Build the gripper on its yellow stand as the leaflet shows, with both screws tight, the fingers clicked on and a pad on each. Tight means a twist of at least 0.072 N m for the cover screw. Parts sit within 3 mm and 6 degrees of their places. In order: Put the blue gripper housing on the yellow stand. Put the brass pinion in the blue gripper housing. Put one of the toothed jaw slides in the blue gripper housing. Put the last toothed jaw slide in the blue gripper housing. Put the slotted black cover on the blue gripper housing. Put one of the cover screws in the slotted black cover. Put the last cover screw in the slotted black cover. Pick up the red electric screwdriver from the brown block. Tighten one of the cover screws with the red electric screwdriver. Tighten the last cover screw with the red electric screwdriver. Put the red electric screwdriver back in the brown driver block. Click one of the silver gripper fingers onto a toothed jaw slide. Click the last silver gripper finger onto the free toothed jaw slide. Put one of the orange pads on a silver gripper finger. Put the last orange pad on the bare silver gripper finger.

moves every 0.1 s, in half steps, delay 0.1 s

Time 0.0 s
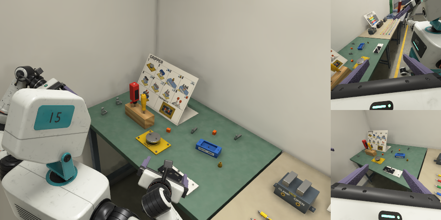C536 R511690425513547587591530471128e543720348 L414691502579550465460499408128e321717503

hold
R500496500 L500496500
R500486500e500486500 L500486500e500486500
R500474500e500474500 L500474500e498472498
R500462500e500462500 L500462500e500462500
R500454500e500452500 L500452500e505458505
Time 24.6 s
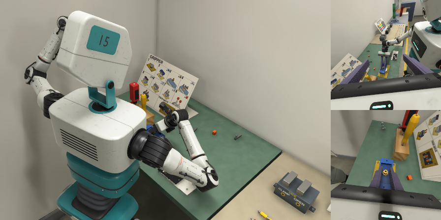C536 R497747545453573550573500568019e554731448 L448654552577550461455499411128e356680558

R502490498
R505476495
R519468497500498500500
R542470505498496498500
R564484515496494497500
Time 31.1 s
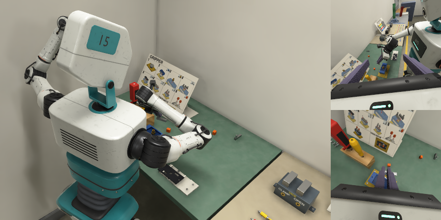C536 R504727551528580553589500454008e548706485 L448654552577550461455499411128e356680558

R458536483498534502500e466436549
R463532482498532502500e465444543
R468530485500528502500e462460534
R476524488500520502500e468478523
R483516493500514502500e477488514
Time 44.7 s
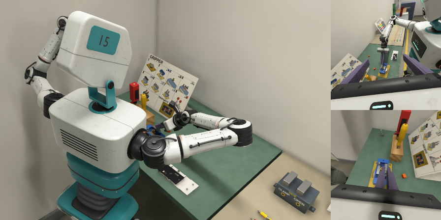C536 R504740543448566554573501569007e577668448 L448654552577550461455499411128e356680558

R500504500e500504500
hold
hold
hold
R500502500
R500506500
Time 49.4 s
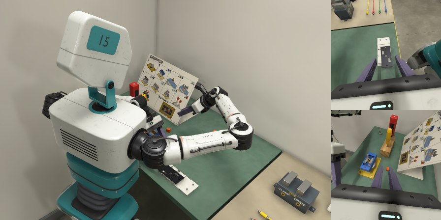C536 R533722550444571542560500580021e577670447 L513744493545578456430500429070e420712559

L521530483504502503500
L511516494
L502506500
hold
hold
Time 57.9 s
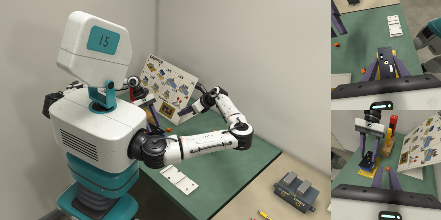C536 R533722550443571542560500580021e577670447 L500744542541580456427500431055e399705566

L500508502
L500508500
L500508500500498498500
L500510500
L500510500
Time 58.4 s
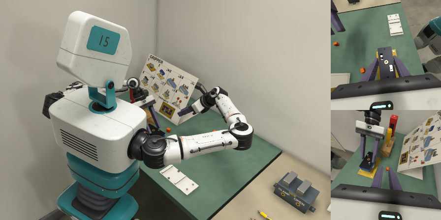C536 R533722550443571542560500580021e577670447 L500746542542580457428501431055e398706565

L500508500
hold
hold
L500502500500500500514
hold
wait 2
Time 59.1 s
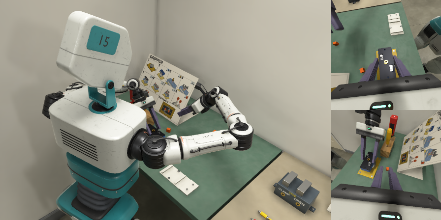C536 R533722550444571542560500580021e577670447 L500747542542579456428500431055e398706565

L500500500
hold
L500496502
L498482502
L498466500
L514462474498500498500
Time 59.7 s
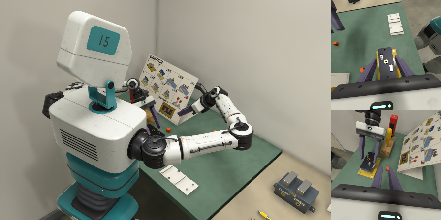C536 R533722550443571542560500580021e577670447 L500746542542579456428500431069e397706565

L534466445496498497500
L548478421496498497500
L553490412497498495500
L556502406495498495500
L556508406495498495460
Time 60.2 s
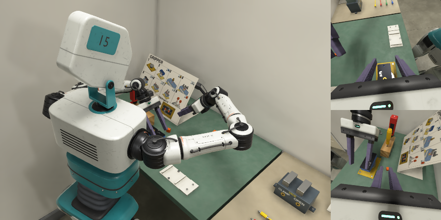C536 R533722550444571542560500580021e577670447 L509739526545577455429501430069e407705565

L558512406495498495460
L558516408495498495460
L556520410495498495460
L554524410495498495479
L554530410495498495500
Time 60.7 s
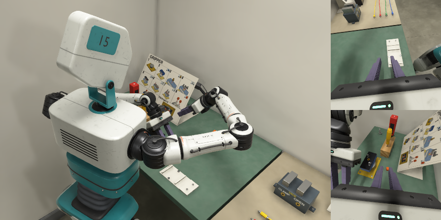C536 R533722550444571542560500580021e577670447 L525743500548573452430500429029e424711558

L553532413495498495500
L549532423497498495500
L541530434497496495500
L530526452
L519518469
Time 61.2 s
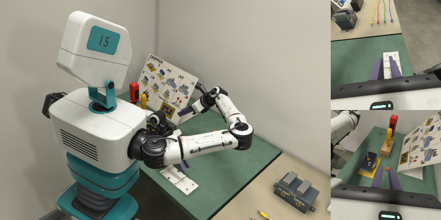C536 R533722550444571542560500580021e577670447 L539751478552569450431499428025e438717546

L511510486500500498500
hold
hold
hold
hold
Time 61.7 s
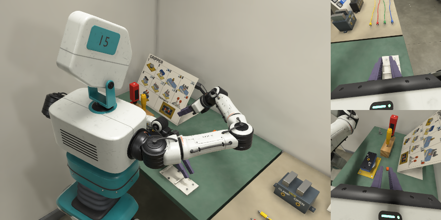C536 R533722550444571542560500580021e577670447 L541753473553569450431500427025e441719543

hold
L507512493
L516526487
L521532481498498498500
L521532481
L517528485
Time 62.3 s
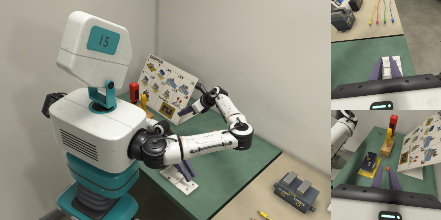C536 R533722550444571542560500580021e577670447 L544758471553568450432500427025e443721540

L512522488
L507512493
hold
hold
L500500500500500500475
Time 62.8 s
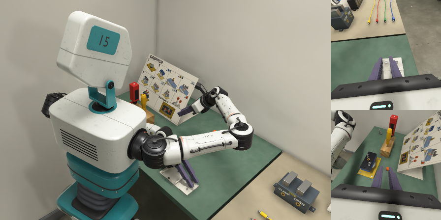C536 R533722550444571542560500580021e577670447 L547763468554568450432500427025e444722536

hold
hold
hold
hold
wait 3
L498482502
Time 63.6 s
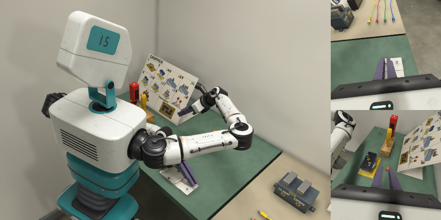C536 R533722550443571542560500580021e577670447 L547763468554568450432500427008e444722536

L495466507
L476464524500494500500
L456468547500486500500
L441470563500482500500
L431472572500482502500
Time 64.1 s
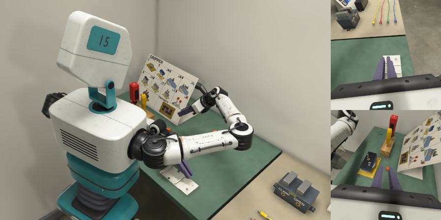C536 R533722550443571542560500580021e577670447 L540754476558568454438501422008e439721542

L429474573500480502500
L429474575500480500500
L427474575500480500500
L429474575500480500500
L429474573500480502500
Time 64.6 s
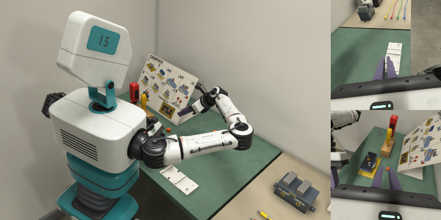C536 R533722550443571542560500580021e577670447 L520747496565568466454500411008e416721555

L429476573500480502500
L436478566500482502500
L446480558500484500500
L458486544500488500500
L473490528500492500500
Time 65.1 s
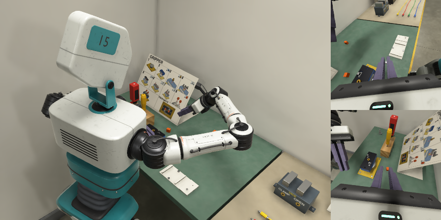C536 R533722550443571542560500580021e577670447 L503740514570568478470500405008e393716560

L488496514
hold
hold
L500500500
L502500502
L506500513
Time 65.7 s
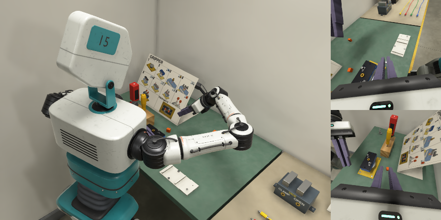C536 R533722550444571542560500580021e577670447 L501739516571568479472500404008e387715560

L514502527
L523502544
L530502554
L530502554
L526504549500498500500
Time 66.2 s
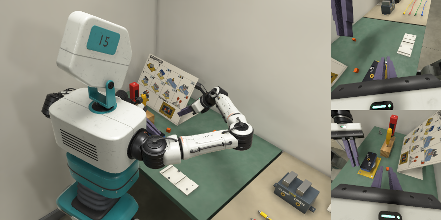C536 R533722550444571542560500580021e577670447 L506740527570568479472500404008e388713561

L517510533
L507516517
L501512506
hold
hold
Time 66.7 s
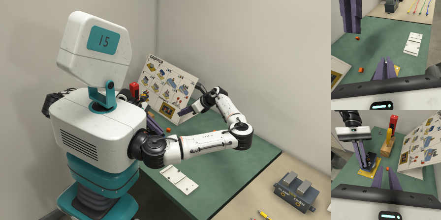C536 R533722550444571542560500580021e577670447 L509743533571568480472500404008e390713561

hold
L500502500
L500504498500502500500
L500506498
L502506498
L500508500
L500508500
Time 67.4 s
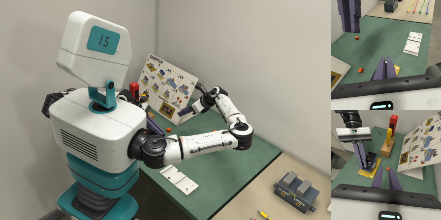C536 R533722550444571542560500580021e577670447 L509744533570568479472500404008e390713561

L500506500
L500504500
hold
hold
hold
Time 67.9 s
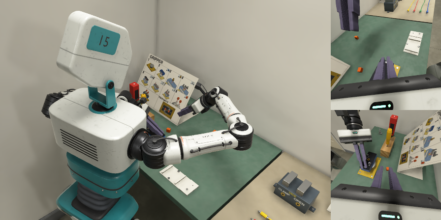C536 R533722550444571542560500580021e577670447 L509745533570568479472500404008e390714561

L500498500500500500514
L500498500500500500506
hold
hold
L496492499
L492476501
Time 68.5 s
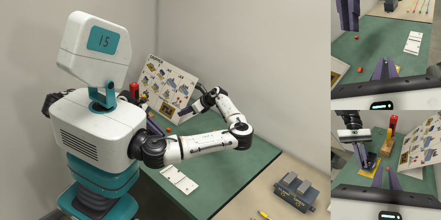C536 R533722550444571542560500580021e577670447 L509745533570568479472500404014e390714561

L499470484500504500500
L514482450500510500500
L528500419500516502500
L536512405500520502500
L541522399500520500500
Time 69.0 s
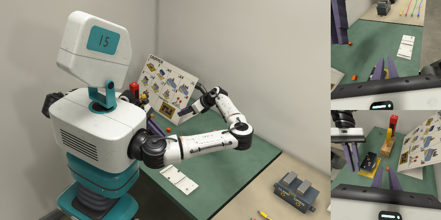C536 R533722550444571542560500580021e577670447 L513741520568568473463500407014e396713562

L541524397500520500500e576518482
L541522397500520500511
L541520399500520500500
L539522399500520500500
L539522399500520500500
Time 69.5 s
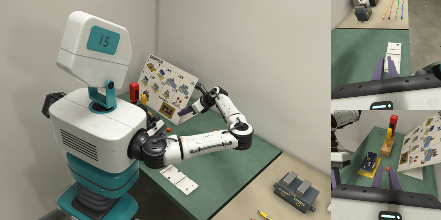C536 R533722550444571542560500580021e577670447 L524747492561569460446500416014e418719556

L538522403500520500500
L534520414500518500500
L526514431500514500500
L518510450500508500500
L511506471500504498500
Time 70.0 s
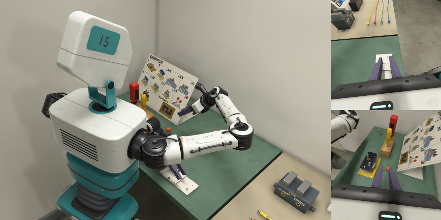C536 R533722550444571542560500580021e577670447 L533752469553569451433500426025e436721545

hold
L500500500
hold
hold
L507514493
L514526486500502502500
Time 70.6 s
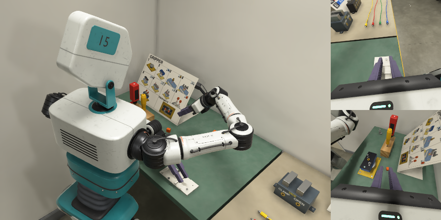C536 R533722550444571542560500580021e577670447 L535753466553569451432500427025e439721542

L519534483
L519534481
L517530485
L512522488
L505512493
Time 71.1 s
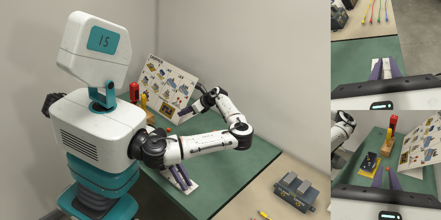C536 R533722550444571542560500580021e577670447 L539762462552569450431499427025e442724537

hold
hold
L500500502500500500475
hold
hold
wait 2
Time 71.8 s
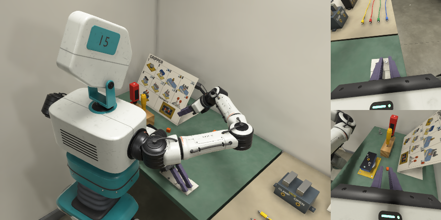C536 R533722550444571542560500580021e577670447 L540763461552569450431499427009e442724536

hold
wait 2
L500484500
L499466504
L490450521500498500500
L479442539500494500500
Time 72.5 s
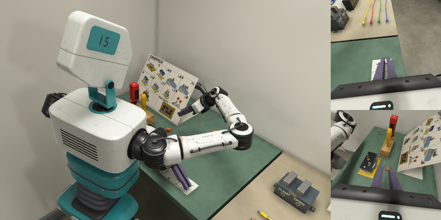C536 R533722550443571542560500580021e577670447 L540759462552569450431500427008e443723537

L469436554500492500500
L465434563500490500500
L462440571500490500500
L459448578498490500500
L458458584498488502500
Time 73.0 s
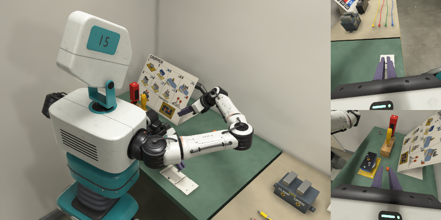C536 R533722550443571542560500580021e577670447 L531742477557569455438500422008e434717549

L455470588500488502500
L453478589500488500500
L450486591500486500500
L450492591500486502500
L452498591500488502500
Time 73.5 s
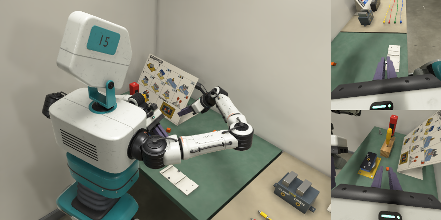C536 R533722550443571542560500580021e577670447 L518734501562569462448500415008e414713560

L452500591500488500500
L452500591500486500500
L452502593500486500500
L450504593500486502500
L450506593500486502500
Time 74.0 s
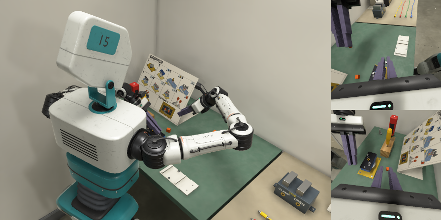C536 R533722550443571542560500580021e577670447 L505733527566569470459499409008e390710563

L453508589502486500500
L458514580502488500500
L465520565500490500500
L479524543500494500500
L488526522
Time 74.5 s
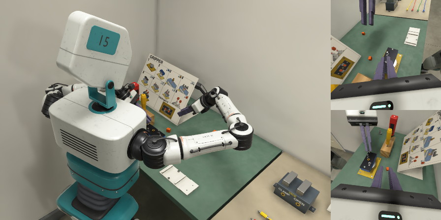C536 R533722550443571542560500580021e577670447 L492736549569569478470499405008e373706560

L496516510500498500500
L500504502500498500500
hold
hold
L500506498500502502500
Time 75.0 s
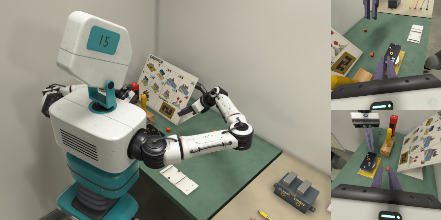C536 R533722550444571542560500580021e577670447 L491740552569569479472499404008e371707559

L500512500
L500512500
L500512500
hold
hold
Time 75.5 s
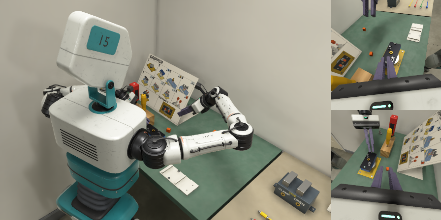C536 R533722550444571542560500580021e577670447 L491742552568570478471499404008e371707559

hold
L500500500502502500500
L500502502
L502504502
L502506500
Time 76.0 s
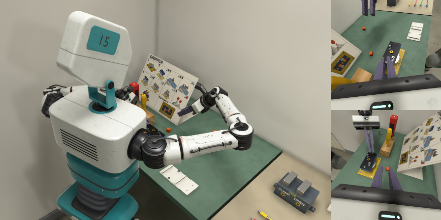C536 R533722550444571542560500580021e577670447 L491743553568570478470500405008e371707559

L500508500
L500508500
L500506500
L500504500
hold
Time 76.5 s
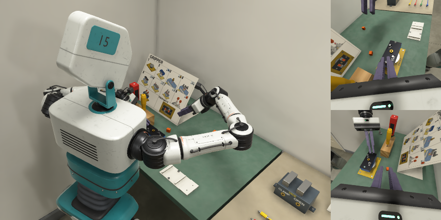C536 R533722550444571542560500580021e577670447 L491745552568570478470500405008e371708559

hold
hold
L500500500500500500515
L500500500500500500506
hold
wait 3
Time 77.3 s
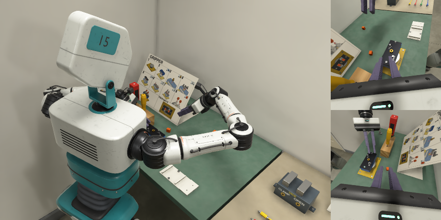C536 R533722550444571542560500580021e577670447 L491745553568570478470500405014e371708559

R493498507500500500539 L496490501
R479496517500502500500 L491474503
R461494530502504502500 L475470514500494500500
R444492543502506502500 L452480535502486502500
R430488557502508502500 L435494552501480504500
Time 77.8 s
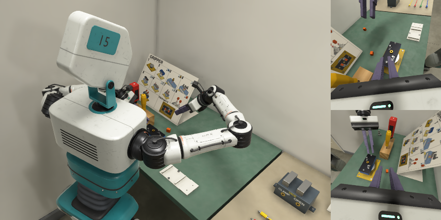C536 R528721554444570543561500579037e576669450 L488741554569570480472500404014e369706559

R420486564504508503500 L424508564499476504500
R418486567504508503500e468476568 L419518572499472504500
R416484567504510503500 L420522576501470506500
R416484567504510503500 L424520581501470506500
R416486567504510503500 L425520583499472506500
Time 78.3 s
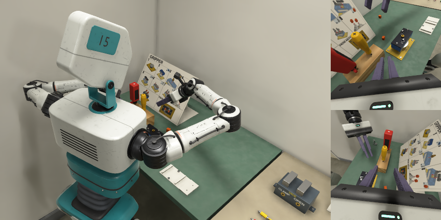C536 R506718571445568549567500574060e569664468 L468743572568573497495500400014e350696551

R416486567504508503500 L427520585499472506524
R418484567504508503500 L431520588501470506500
R422486564504510503500 L438520591501470506500
R430488555504508503500 L447520597499472504500
R444490545504506501500 L455518600499472504500
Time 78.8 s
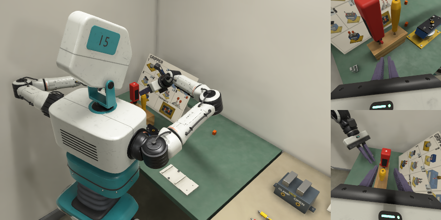C536 R483714589448566555573500569060e553660486 L449748596563576515523500403022e343690546

R462492534502506500500 L465518604499474506500e525516520
R478496521 L473516599499476506500
R492498509 L481514590499478504500
L490510573501482504500
L495506552501488504500
